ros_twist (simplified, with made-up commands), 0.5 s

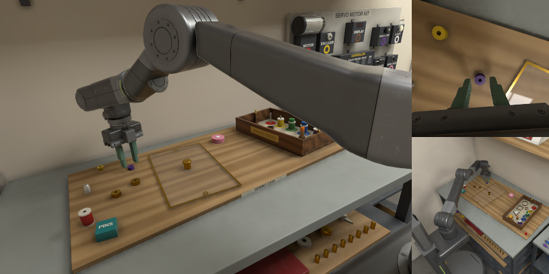R 759 305 42, 0 0 -100, 42 -91 0, 33. Base. Camera 27 353 381, 85 -37 -38, -44 -90 -9

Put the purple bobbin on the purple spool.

twist: {linear: {x: 0.001, y: 0.000, z: -0.026}, angular: {x: 0.00, y: 0.00, z: 0.00}}
gripper: {position: 0.033}
cmd_vel: {linear: {x: 0.000, y: 0.000}, angular: {z: 0.000}}
